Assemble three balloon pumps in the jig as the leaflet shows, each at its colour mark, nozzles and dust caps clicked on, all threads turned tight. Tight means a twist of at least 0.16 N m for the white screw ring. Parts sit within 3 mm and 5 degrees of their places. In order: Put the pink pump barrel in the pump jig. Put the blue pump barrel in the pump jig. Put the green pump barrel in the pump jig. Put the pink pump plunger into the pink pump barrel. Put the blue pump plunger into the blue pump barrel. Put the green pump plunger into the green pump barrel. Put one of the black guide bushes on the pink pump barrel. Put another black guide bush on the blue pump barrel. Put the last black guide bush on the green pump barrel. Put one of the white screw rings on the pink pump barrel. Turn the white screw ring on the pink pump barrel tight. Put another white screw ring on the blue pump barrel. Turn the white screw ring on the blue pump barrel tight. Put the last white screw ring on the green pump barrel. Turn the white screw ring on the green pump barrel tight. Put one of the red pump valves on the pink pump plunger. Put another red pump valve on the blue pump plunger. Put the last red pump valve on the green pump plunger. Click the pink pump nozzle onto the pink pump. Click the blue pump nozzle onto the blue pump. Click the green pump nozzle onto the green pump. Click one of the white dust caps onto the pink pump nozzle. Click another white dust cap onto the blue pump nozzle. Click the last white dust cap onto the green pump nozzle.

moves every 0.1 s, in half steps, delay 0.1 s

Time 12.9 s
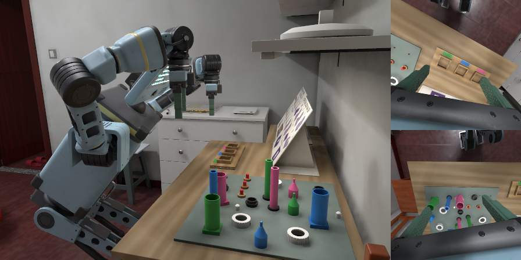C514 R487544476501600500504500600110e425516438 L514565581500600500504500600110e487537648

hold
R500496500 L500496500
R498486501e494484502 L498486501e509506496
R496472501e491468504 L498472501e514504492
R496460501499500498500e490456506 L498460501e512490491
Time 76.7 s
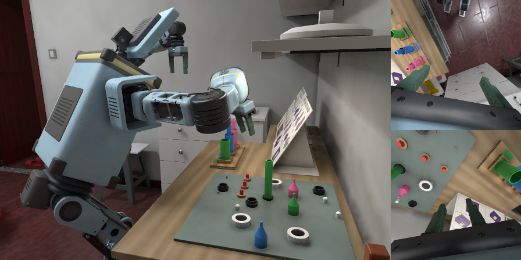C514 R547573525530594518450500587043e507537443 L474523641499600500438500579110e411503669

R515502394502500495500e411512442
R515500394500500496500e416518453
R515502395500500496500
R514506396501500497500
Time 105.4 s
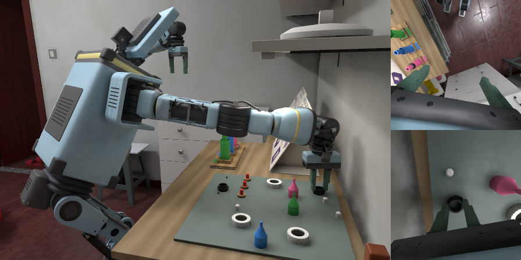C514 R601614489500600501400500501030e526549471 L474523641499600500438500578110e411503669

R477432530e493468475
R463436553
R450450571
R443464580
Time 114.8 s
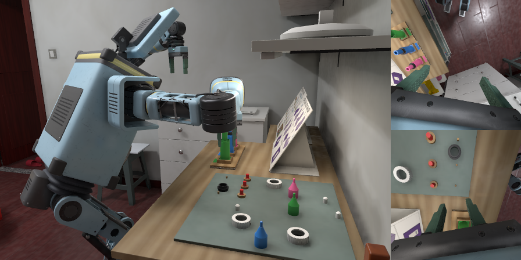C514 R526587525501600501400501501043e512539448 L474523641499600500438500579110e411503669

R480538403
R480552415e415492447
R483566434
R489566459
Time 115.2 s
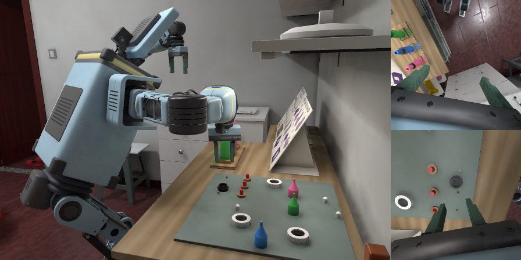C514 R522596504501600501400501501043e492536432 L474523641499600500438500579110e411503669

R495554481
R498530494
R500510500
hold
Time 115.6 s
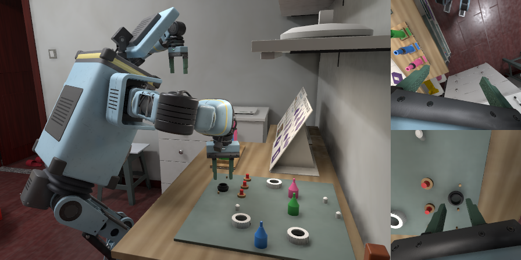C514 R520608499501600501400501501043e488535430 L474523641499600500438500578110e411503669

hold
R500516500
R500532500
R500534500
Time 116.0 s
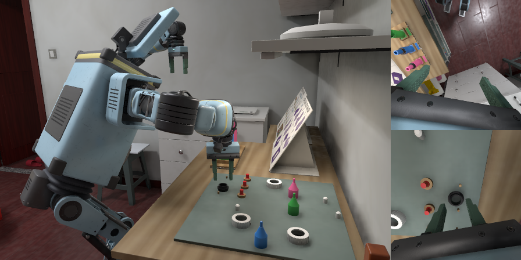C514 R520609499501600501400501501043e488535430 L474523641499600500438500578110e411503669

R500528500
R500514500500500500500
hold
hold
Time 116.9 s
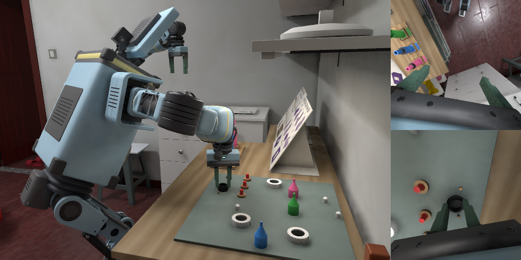C514 R520615499501600501400501501030e490536431 L474523641499600500438500579110e411503669

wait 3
R501474504
R507446512
R518434536
R527436560
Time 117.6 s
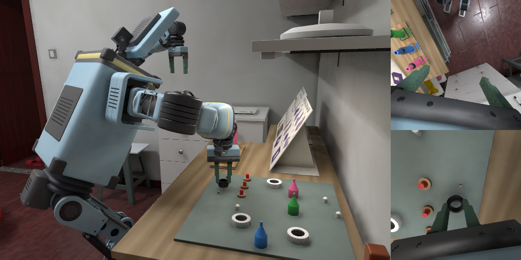C514 R521609500501600501400501501030e490535431 L474523641499600500438500579110e411503669

R531442576
R530448583
R523450588
R516450590
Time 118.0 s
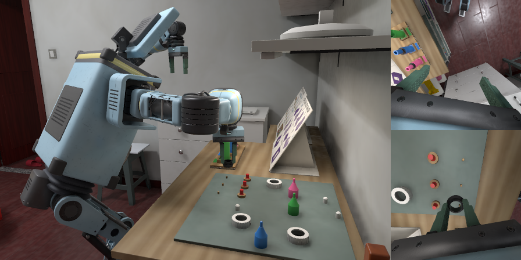C514 R527596515500600501400500501030e504538441 L474523641499600500438500578110e411503669

R509450591
R505452592e567496586
R504454593e561488586
R501456592
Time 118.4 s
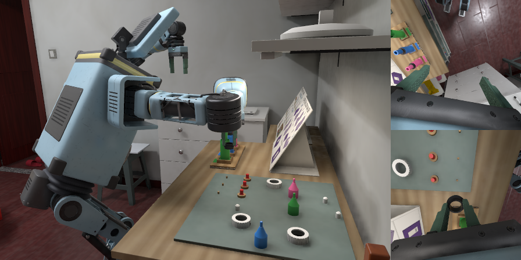C514 R529585535500600501400500501030e520539458 L474523641499600500438499578110e411503669

R498458595
R497462598
R496470596
R496478589
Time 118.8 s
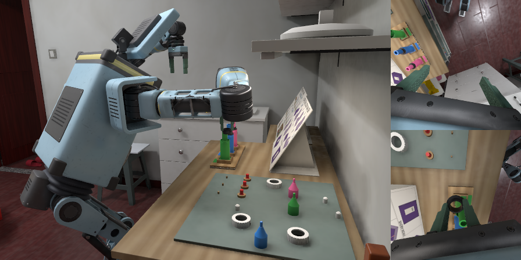C514 R528576555500600500400500501030e530536479 L474523641499600500438500578110e411504669

R498494567
R499510541
R499512520
hold
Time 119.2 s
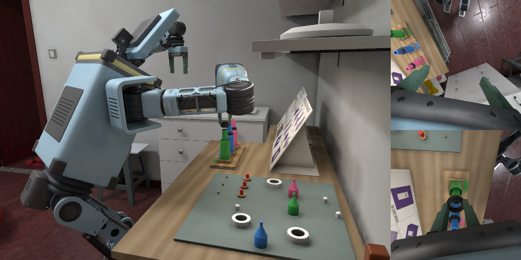C514 R527574570500600500400500501030e533536495 L474523641499600500438500578110e411504669

hold
hold
R501502497
R500504494
R499506492
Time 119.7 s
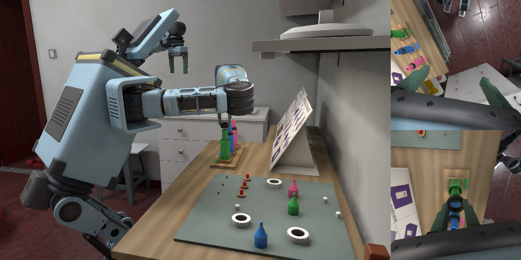C514 R527575571500600501400500501030e533536495 L474523641499600500438500579110e411504669

R499508492
R500508494
R501510497
R499510498
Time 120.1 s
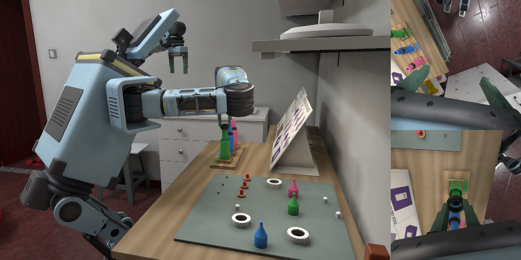C514 R527576569500600501400500501030e533537493 L474523641499600500438500578110e411504669

R499510498
R500510500
R500512500
R500512500
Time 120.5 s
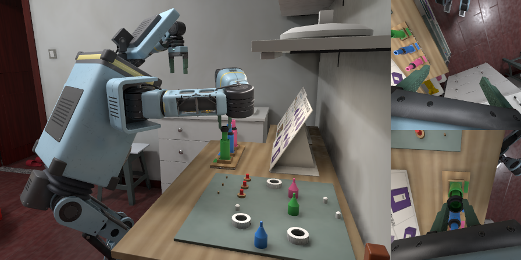C514 R527579569500600501400500501030e533538493 L474523641499600500438500578110e411504669

R500510500
R500510500
R500510500
R500510500
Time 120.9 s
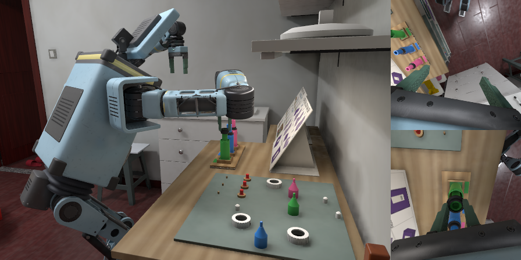C514 R527581569500600501400500501030e533539493 L474523641499600500438500578110e411504669

R500510500e499496498
R500510500
R500510500
R500512500
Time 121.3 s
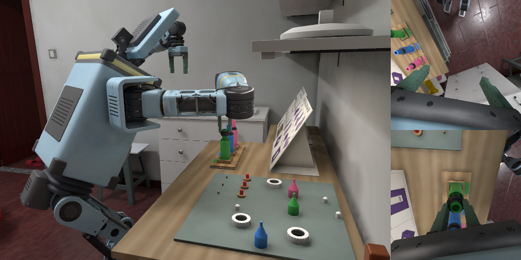C514 R527583569500600501400500501030e533539492 L474523641499600500438500579110e411503669

R500510500
R500510500
R500510500
R500510500
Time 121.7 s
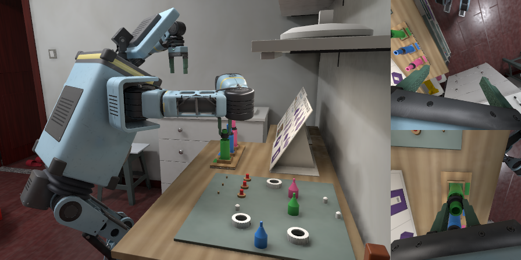C514 R527586569500600501400500501030e533540492 L474523641499600500438500578110e411504669

R500510500
R500508500
hold
hold
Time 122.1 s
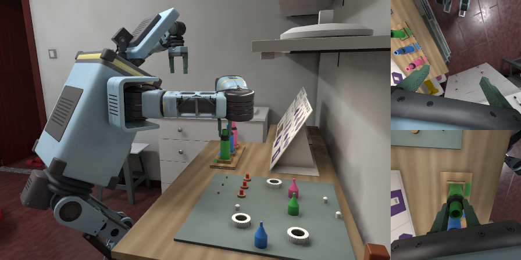C514 R527588569500600501400500501030e533541492 L474523641499600500438500578110e411504669

hold
R500502500
R500504500
R500506500
hold
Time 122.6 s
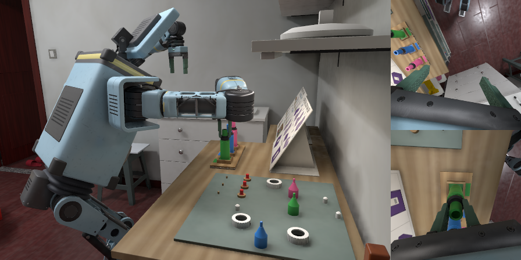C514 R527588569500600501400500501030e533541492 L474523641499600500438500578110e411504669

R500504500
R500506500
R500508500
R500510500
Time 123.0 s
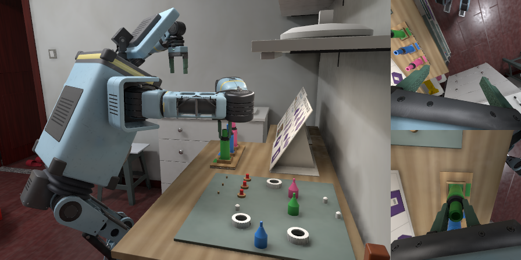C514 R527589569500600501400500501030e533542492 L474523641499600500438500578110e411504669

R500508500
hold
R500500500
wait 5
R500500500500500500516
hold
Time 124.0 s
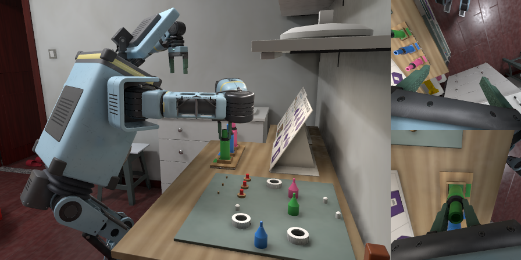C514 R527590569500600501400500501030e533542492 L474523641499600500438500578110e411504669

hold
hold
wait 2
R503484492500502500520
R508470482500506500500
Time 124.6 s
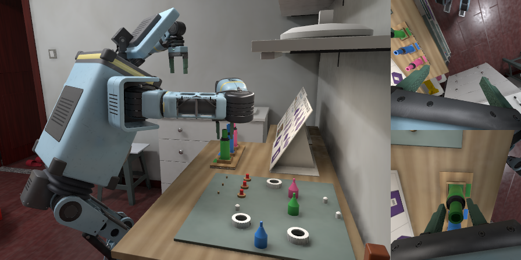C514 R527590569500600501400500501046e533542492 L474523641499600500438500578110e411504669

R518478457500514500500
R527496432500522500500
R538512415500526500500
R543518411500528500500
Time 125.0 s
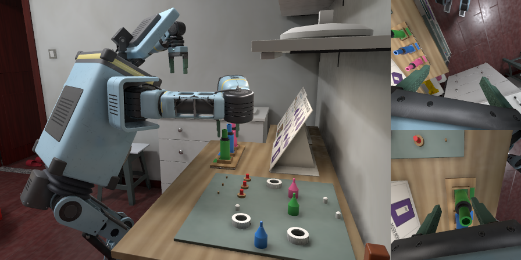C514 R531586560500600501401500511066e531541483 L474523641499600500438500578110e411504669

R547520411500530500500
R550520412500530500500
R552520413498530501500
R553520415500530500500
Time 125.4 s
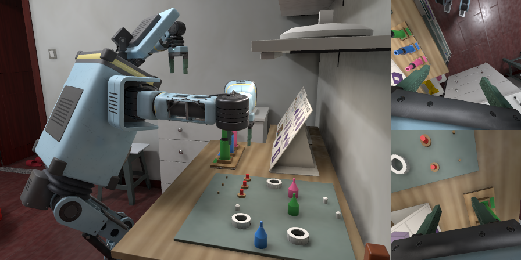C514 R541591541500600501405500532066e524542466 L474523641499600500438500578110e411504669

R556520416500530500500
R556520416500530500500
R556520416500530500500
R556522418500528500500
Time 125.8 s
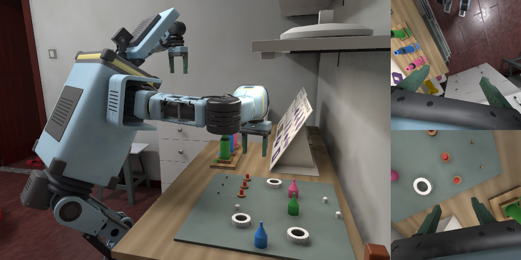C514 R554595523500600501415499553066e517542454 L474523641499600500438500578110e411504669

R552530424499526498500
R544540436497524499500
R529544459500516500500
R514544480500508500500
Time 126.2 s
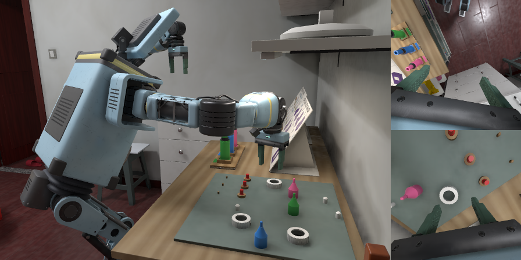C514 R565602507500600501427500569066e513542450 L474523641499600500438500578110e411504669

R503528492
hold
hold
hold
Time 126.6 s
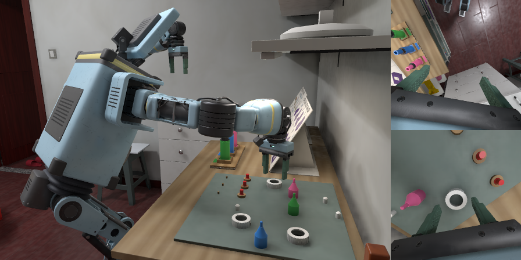C514 R567608504500600501430499571066e513543450 L474523641499600500438500578110e411504669

hold
R501522502
R501542502
R500546500
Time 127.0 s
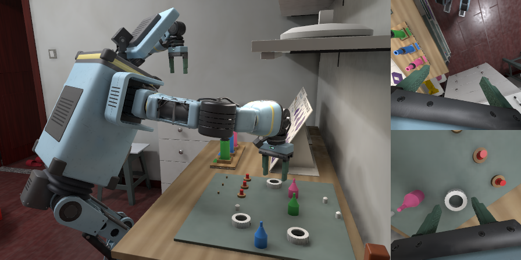C514 R567611505500600501430500571066e513543450 L474523641499600500438500578110e411504669

R500536500e503498501
R498520501
hold
hold
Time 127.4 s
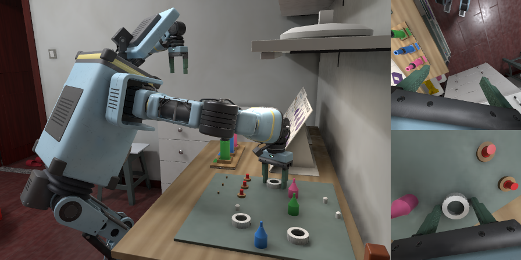C514 R567617505500600501430500571066e514544451 L474523641499600500438500579110e411504669

R500500500500500500460
R502500499500500500460
R502500499500500500460
hold
hold
